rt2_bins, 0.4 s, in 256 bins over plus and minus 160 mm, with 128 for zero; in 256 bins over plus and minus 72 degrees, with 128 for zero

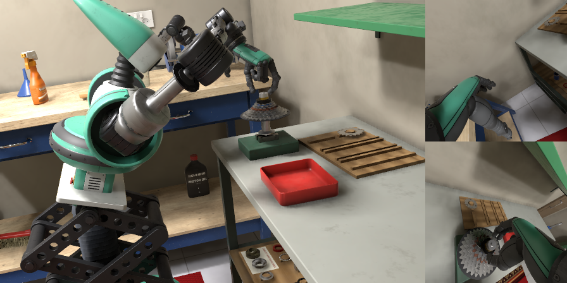R 509 -103 1007, 0 0 -100, 76 -65 0, 40, tips 15 19 124, 23 74 125, 6 75 125, -10 40 66, -21 39 60. L 452 298 985, 0 -1 -100, -100 0 0, 96, tips 15 12 123, 21 -106 124, 4 -106 125, -13 -107 122, -28 -104 102. Base. Camera 109 -1364 1315, 18 93 -32, 97 -22 -12

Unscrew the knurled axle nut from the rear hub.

0 129 128 120 128 128 128 195 129 141 126 128 122 127 128 122 126 128 129 127 128 128 127 128 128 128 128 128 128 0 128 128 128 128 128 128 128 128 128 128 128 128 128 128 128 128 128 128
